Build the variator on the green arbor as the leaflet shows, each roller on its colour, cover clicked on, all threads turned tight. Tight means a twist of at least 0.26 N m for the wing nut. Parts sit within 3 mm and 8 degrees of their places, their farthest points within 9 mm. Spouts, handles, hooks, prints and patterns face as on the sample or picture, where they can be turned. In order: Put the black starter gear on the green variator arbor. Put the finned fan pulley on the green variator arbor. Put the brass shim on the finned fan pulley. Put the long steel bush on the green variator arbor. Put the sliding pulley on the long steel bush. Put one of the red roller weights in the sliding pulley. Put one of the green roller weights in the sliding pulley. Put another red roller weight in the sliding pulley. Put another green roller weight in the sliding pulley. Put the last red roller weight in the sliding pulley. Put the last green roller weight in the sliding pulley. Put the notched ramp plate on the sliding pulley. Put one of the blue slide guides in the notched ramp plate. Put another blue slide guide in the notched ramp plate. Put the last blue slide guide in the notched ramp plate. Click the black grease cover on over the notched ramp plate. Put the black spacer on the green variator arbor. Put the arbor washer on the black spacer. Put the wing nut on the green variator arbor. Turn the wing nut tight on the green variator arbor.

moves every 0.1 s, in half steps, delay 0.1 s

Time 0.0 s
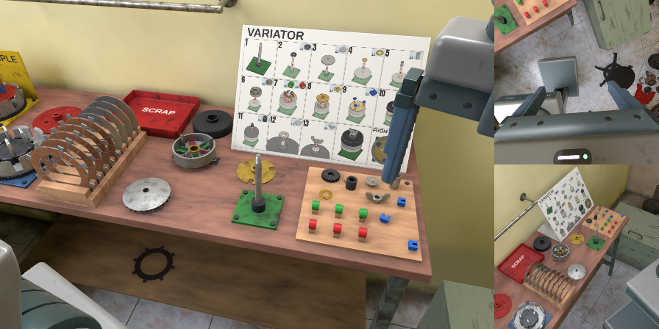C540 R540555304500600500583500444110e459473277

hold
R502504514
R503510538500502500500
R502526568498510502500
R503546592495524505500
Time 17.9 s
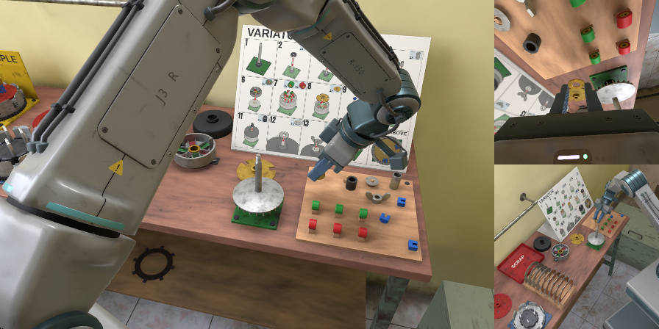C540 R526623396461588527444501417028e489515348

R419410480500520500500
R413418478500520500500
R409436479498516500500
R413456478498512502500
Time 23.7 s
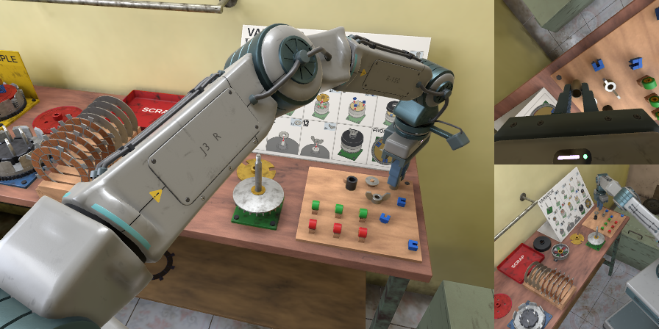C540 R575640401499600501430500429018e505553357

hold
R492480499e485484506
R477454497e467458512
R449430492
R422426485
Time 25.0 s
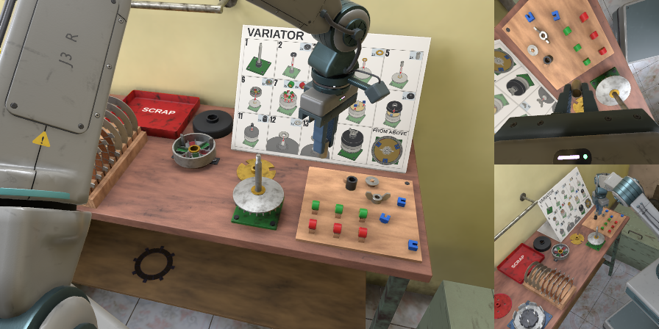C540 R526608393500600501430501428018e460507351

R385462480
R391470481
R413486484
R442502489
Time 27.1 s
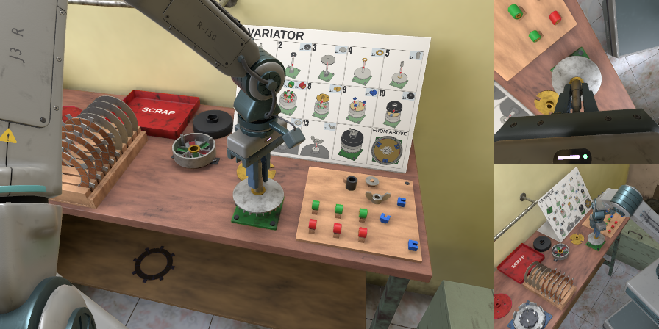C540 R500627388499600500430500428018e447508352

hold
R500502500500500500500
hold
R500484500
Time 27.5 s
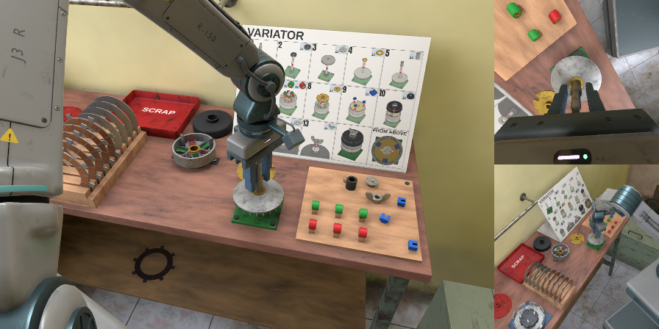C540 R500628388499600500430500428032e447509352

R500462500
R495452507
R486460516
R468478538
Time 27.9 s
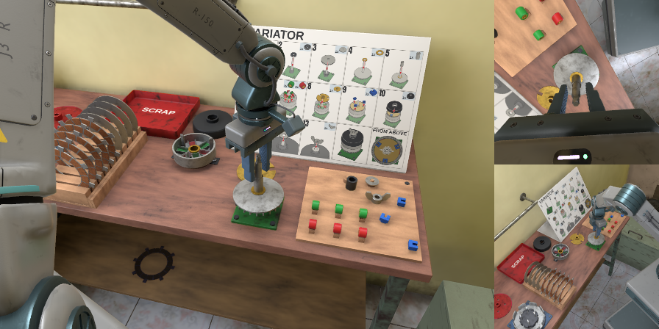C540 R499620390499600501430500428032e444505349

R447494563
R429508581500500500507
R420518590
R421524592e455552530
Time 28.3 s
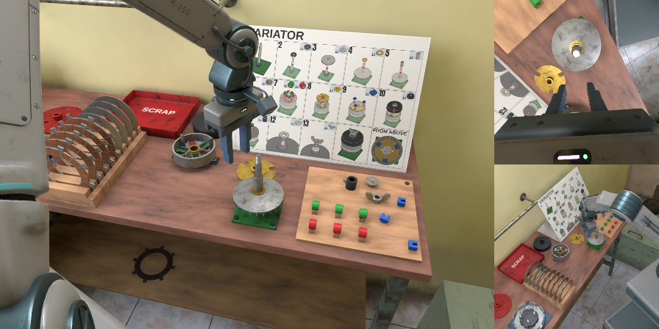C540 R486620405499600500430500428039e437510352

R421526592e458558531
R422530590
R424534590
R435536577
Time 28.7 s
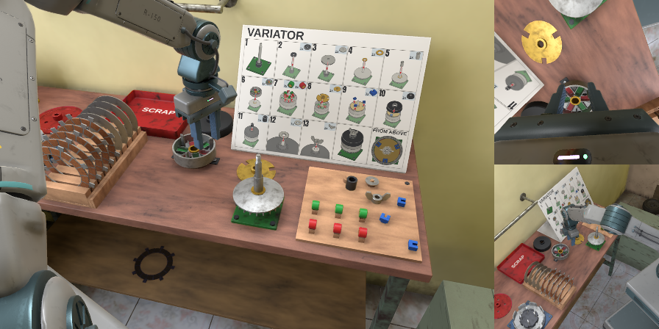C540 R469627423499600500430499428039e429523359

R451536556
R470526534
hold
R498502502
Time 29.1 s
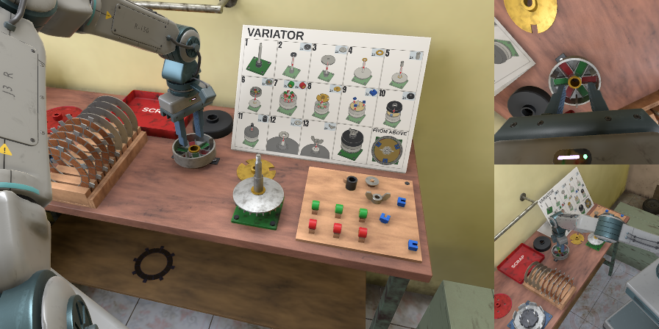C540 R462632432499600500430499428039e428531362

hold
hold
R502516502
R504530503
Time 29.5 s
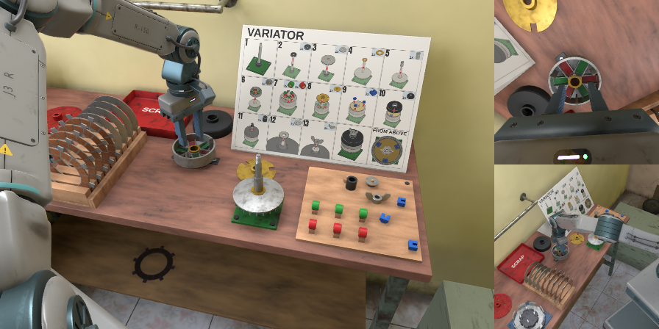C540 R462633432499600500430499428039e428531363

R504538503
R502532502
R502522498
R502512500500500500480
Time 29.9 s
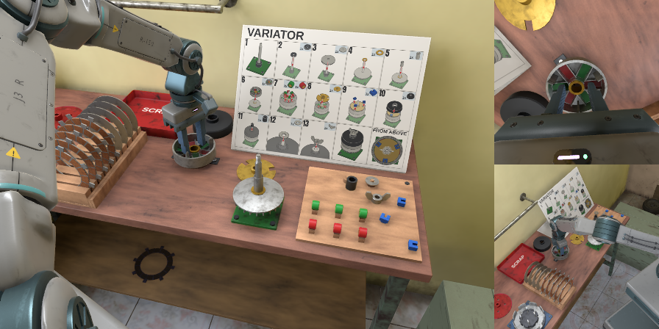C540 R463640432499600500430499428039e429535365

hold
R500502500
R500502500
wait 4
R501472496
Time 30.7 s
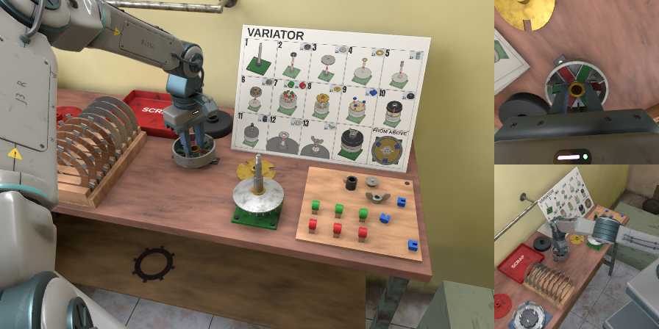C540 R463640432499600500430499428028e429536365

R507438491e492464483
R521406475
R535396455
R551398439
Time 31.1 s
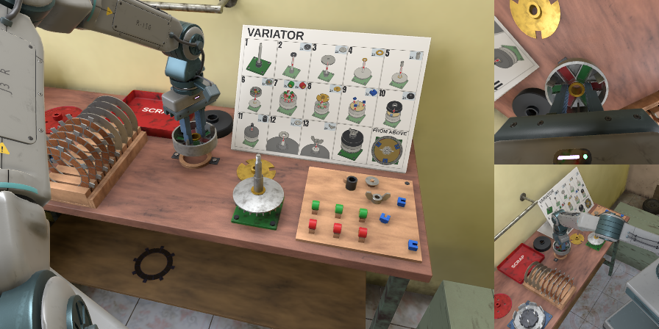C540 R467624427499600501430500428028e429524359

R560406428
R567418421
R570428417
R574438412e525440455
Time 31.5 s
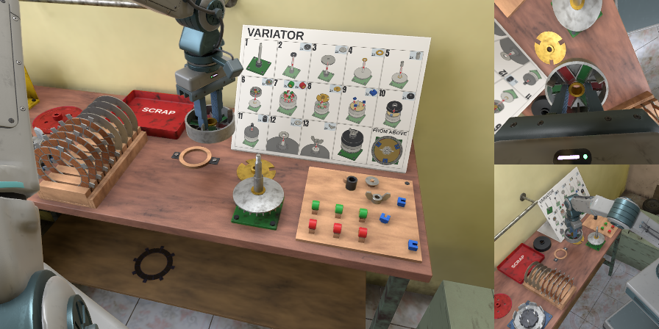C540 R480607412499600501430500428028e433507349

R576446410
R578460410
R576476412
R558502432
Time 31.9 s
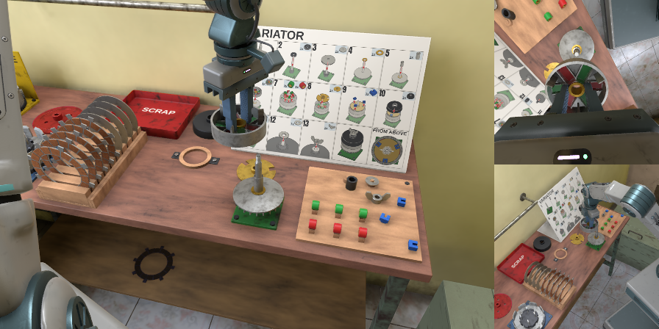C540 R496599394499600501431500428028e440497340

R535520459
R514520482
R505508495
hold
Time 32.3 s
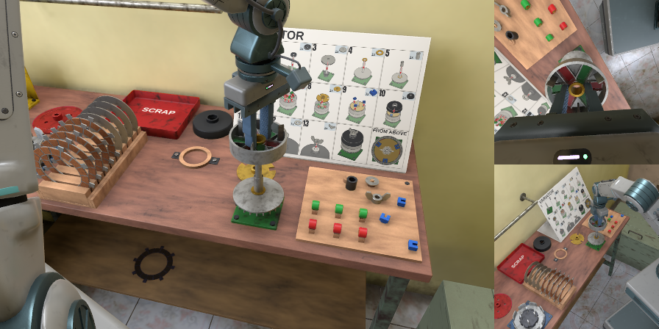C540 R501602388499600500431500428028e443496340

hold
R500518500
R500538500
R500556500502500500500
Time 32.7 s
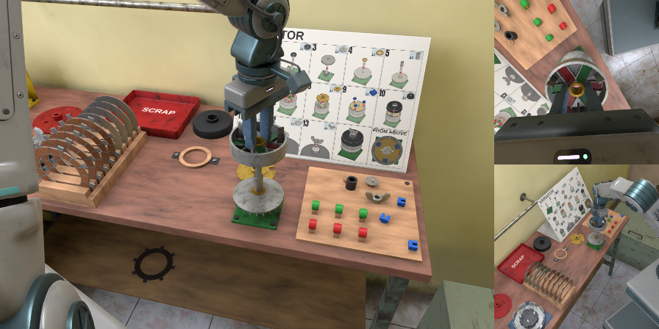C540 R501605388499600500430500428028e443498342

R500560500
R500554500
R500544500e503524524
R500542500
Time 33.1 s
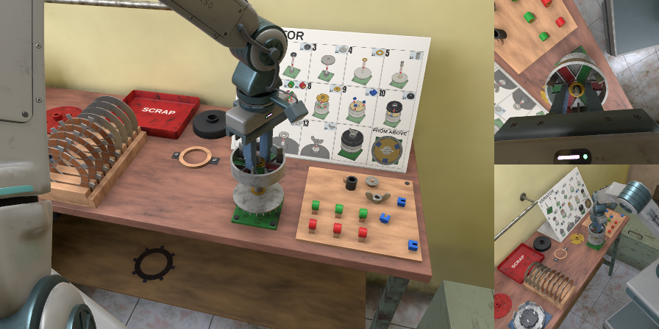C540 R501617388499600501430500428028e445503347

R498546498
R500542500
R500532500
R500516500
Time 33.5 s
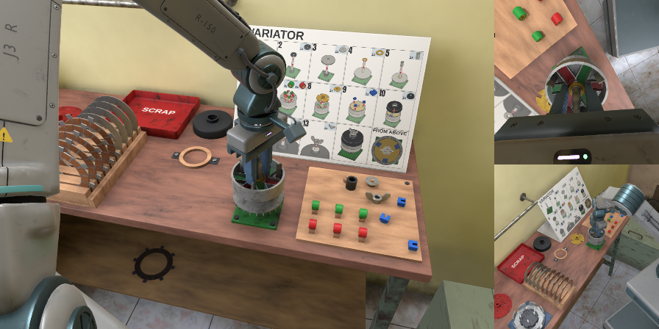C540 R500626388499600501430500428028e447507351

R500506500
hold
hold
R500502500500500500510
hold
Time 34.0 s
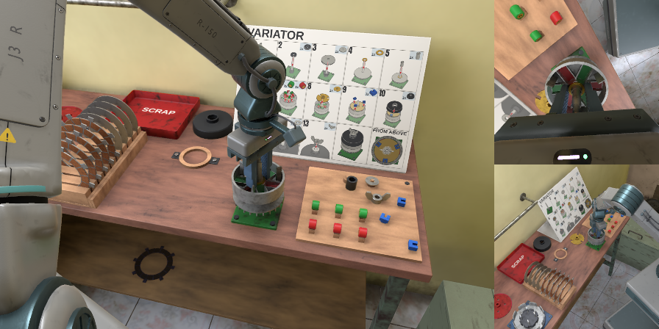C540 R500626388499600501430500428038e447507351

hold
hold
R500484500
R500456500
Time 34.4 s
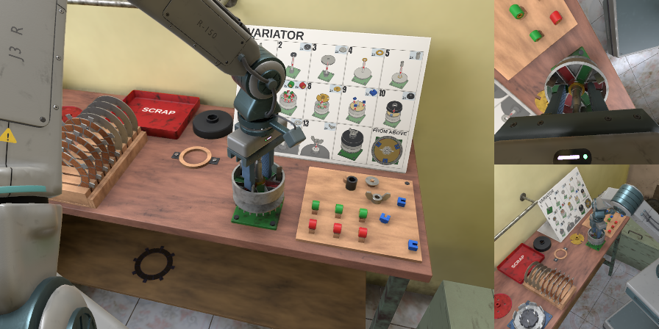C540 R500625388499600501430500428038e447507351

R500430500
R500414500
R506418497500494500500
R515436492500484500500
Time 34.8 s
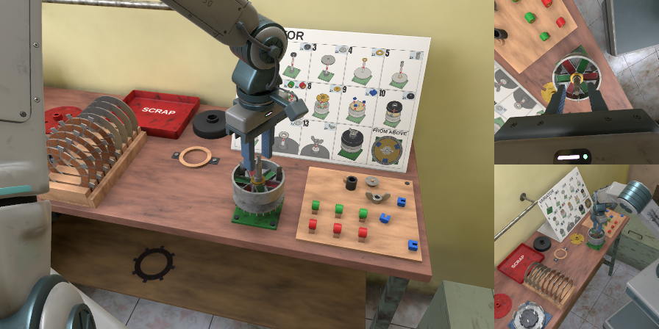C540 R501610388499600501432501427038e444499343

R530466482498464500500
R545496474498434500500e541488489
R553518471500412500486e558494495
R551530470500400500500e564496496
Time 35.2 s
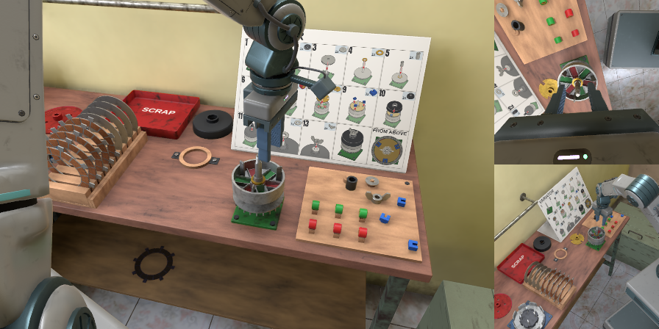C540 R509607384499600501467501405030e452496340

R547536472500394500500
R541538477500392500500
R540540479500392498500
R538542479500392498500
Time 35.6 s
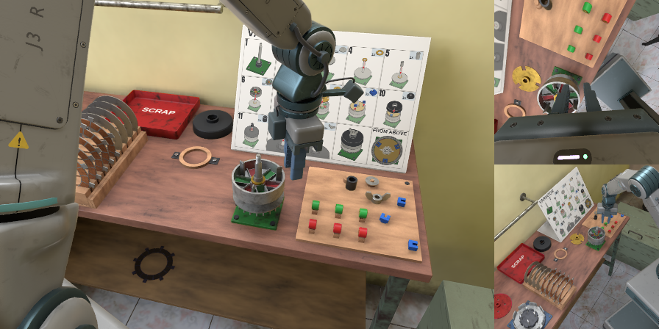C540 R518615379499600501542501409024e466496339

R538548477500394500500
R538556479500394500500
R532560482500408500500
R521558489500434500500
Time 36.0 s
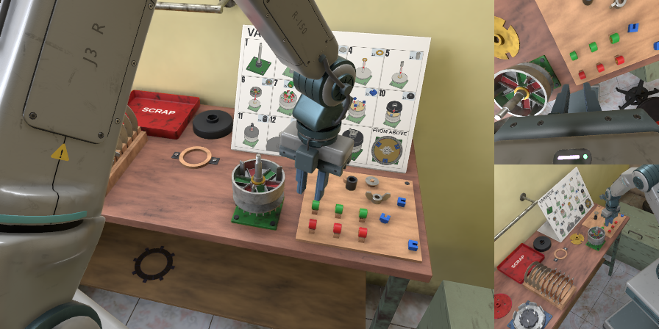C540 R525626375499600501592501460024e481500338

R511544495500462498500
R504522498
hold
hold
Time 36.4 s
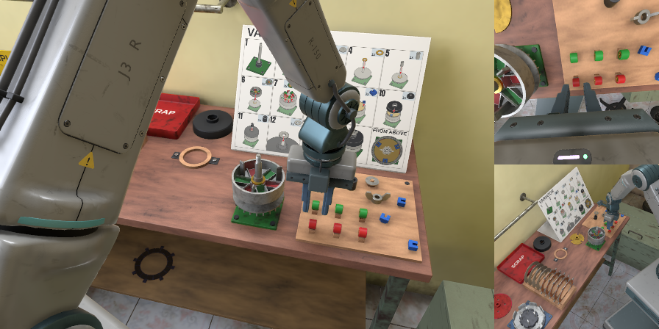C540 R527632374500600501597500476024e485503340

hold
R500516500e501512510
R500530500e506520517
R500538500
R500532500
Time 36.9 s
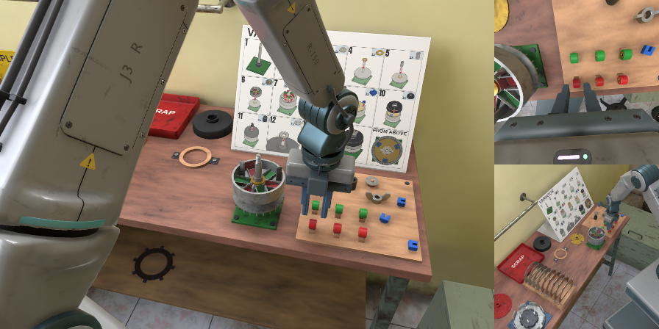C540 R527635374500600501597500476024e486506342

R500522500500500502500
R500512502500500502483
R500504500500500500500
R500502500
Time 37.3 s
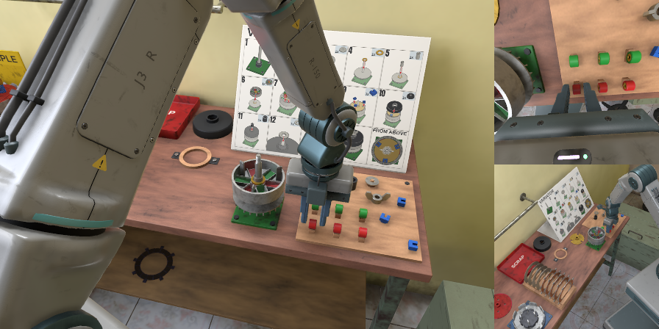C540 R527640374499600501597501476013e488508343

hold
hold
hold
hold
R498474500500498500500
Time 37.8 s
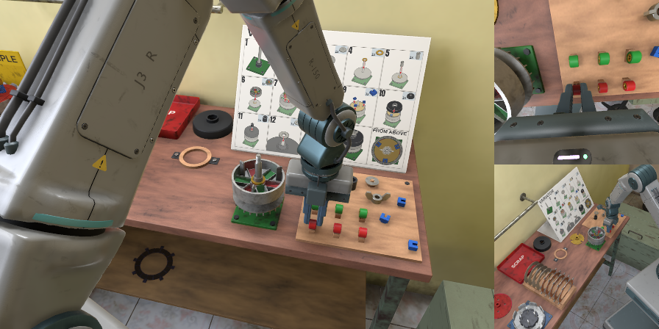C540 R527640374499600500597501476013e488508343

R495442505500494500500
R482412514500484500500
R465400528500474500500
R451404546500466500500
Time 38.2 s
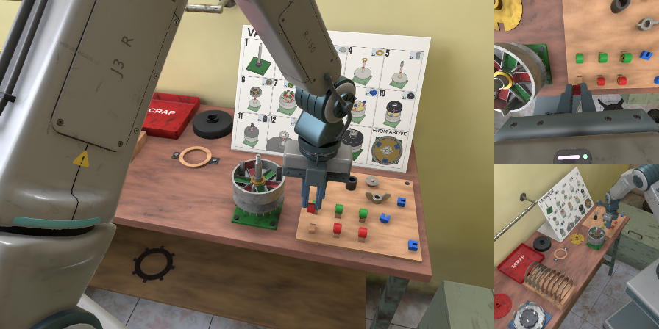C540 R523624377500600501599501486013e480499337

R441416562500462500500
R437438576500460500500
R436458584500462500500
R436484570500468500500
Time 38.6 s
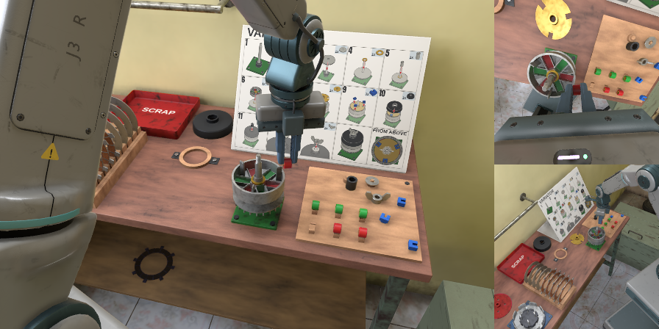C540 R510610392500600501599500514013e472495336

R439506546500476500500e472510522
R448524517500486500500
R459532497500492500500
R479524491
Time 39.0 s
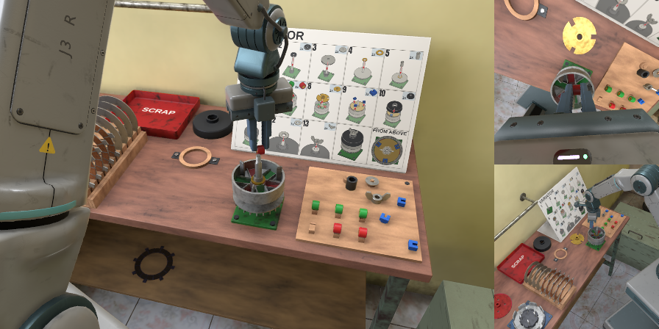C540 R499614397500600500597500526013e467496339

hold
R500500498
hold
R500502498
R500516500
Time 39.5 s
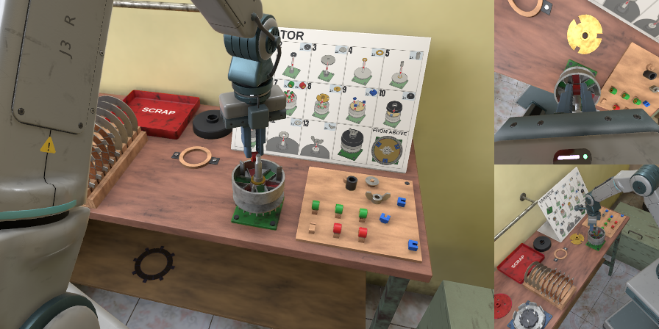C540 R498615396500600501596500527013e467496339

R500532500500498502500
R502540500
R502538500
R500532498
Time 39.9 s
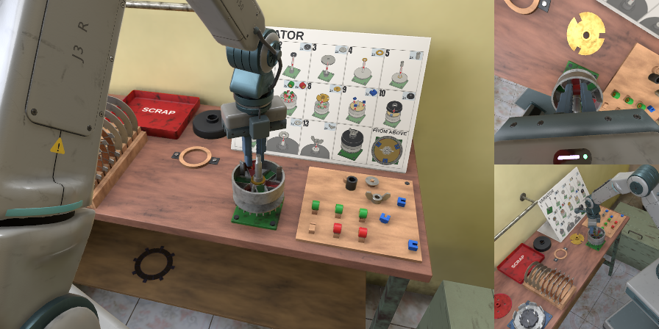C540 R498622396499600500596501527013e469500342

R498524500
R500514500
hold
hold
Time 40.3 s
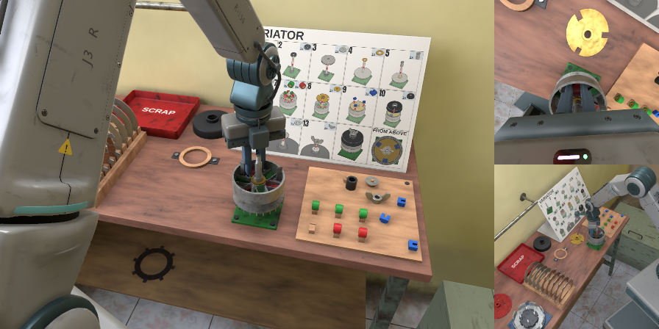C540 R498625396499600501596501527013e470501344

hold
R500500500500500500510
R500500500500500500503
R502486500
R504458501
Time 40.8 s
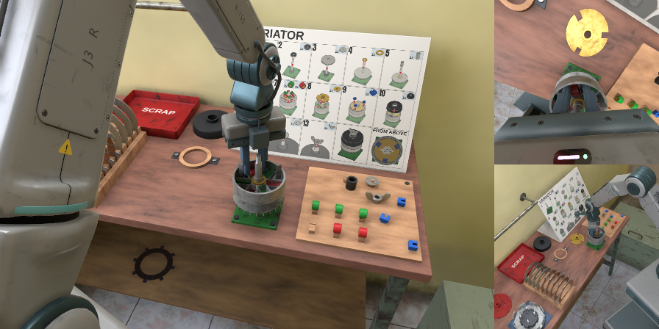C540 R498625396499600501596501527016e470501344

R510442503
R514442502500502500500
R537458506500510500508
R569474508500520500500
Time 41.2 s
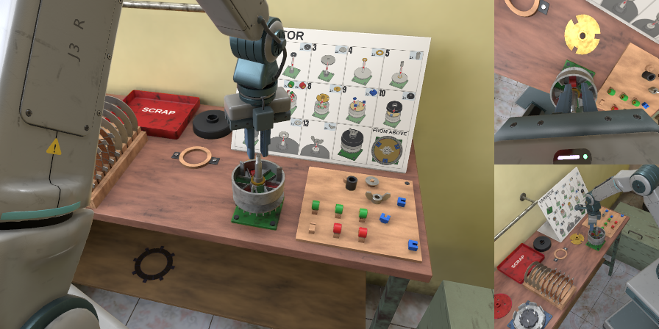C540 R502614397499600501597501525023e470497339

R596500496498534500500
R606522477500546500500
R596546460500550500500e542532517
R578566448500548500500e541536519
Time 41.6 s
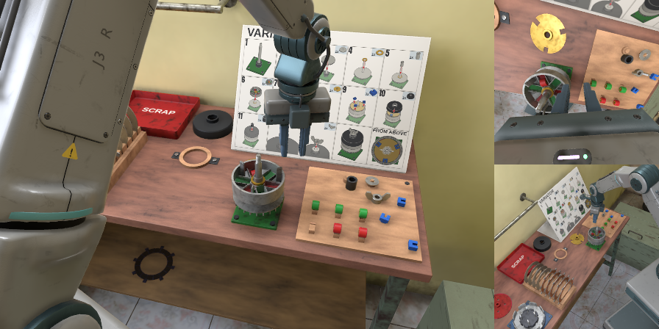C540 R522617393499600501600501495024e479502342

R551576453500538500500
R526570469500524500500
R510548487500512498500
R501524496
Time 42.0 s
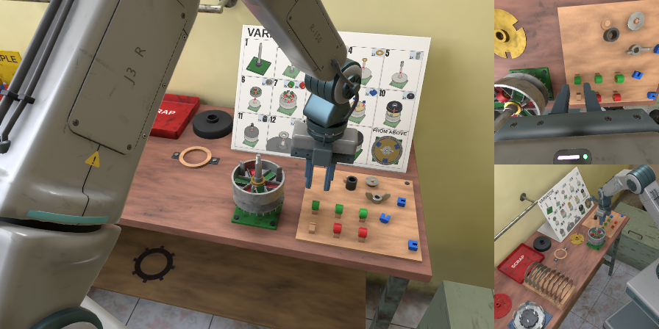C540 R530631386499600500597501476024e485509345

hold
hold
hold
R500514500
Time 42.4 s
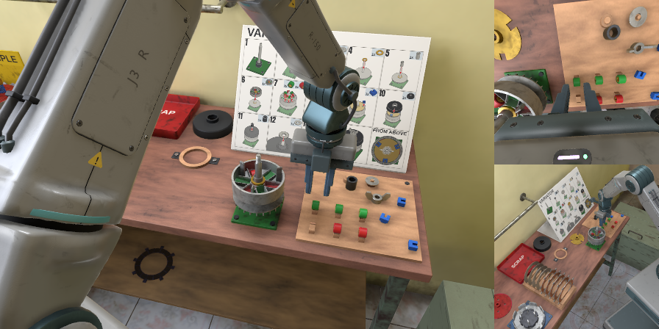C540 R530632386499600500597501475024e484509346

R502530500
R502538500
R500532502
R498520500
